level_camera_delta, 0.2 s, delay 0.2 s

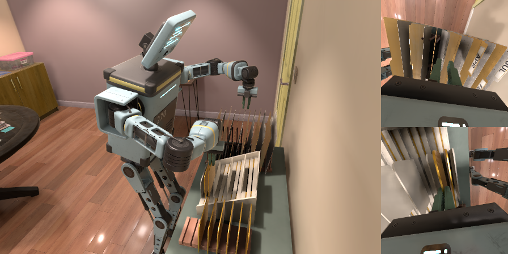R 68 756 967, -1 100 0, -97 0 26, 4. L 302 641 1350, -4 100 1, 96 4 -28, 17. Base. Camera 1686, -2 49 87, 100 5 0

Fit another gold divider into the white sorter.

R504509499500500500496 L500500500 B500500500
